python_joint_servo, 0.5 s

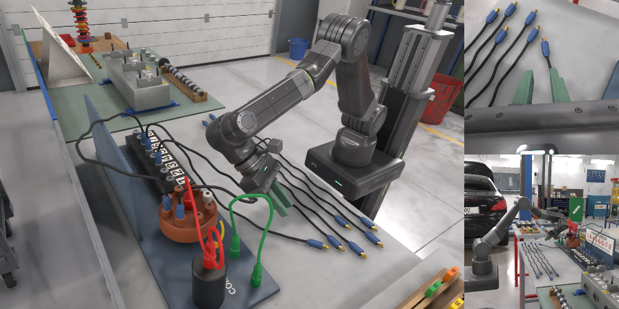R joints -11 51 52 42 97 65, 602 207 80, -40 60 -69, 84 55 0, 23. Torso joints 337. Base. Camera 1021 575 590, -47 -68 -57, -84 53 6
arm.servo_j([-0.190, 0.888, 0.910, 0.735, 1.685, 1.136])
arm.gripper.move(0.023)
torso.move(0.337)
base.move(0.000, 0.000, 0.000)

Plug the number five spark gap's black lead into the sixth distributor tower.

arm.servo_j([-0.199, 0.899, 0.941, 0.806, 1.645, 1.148])
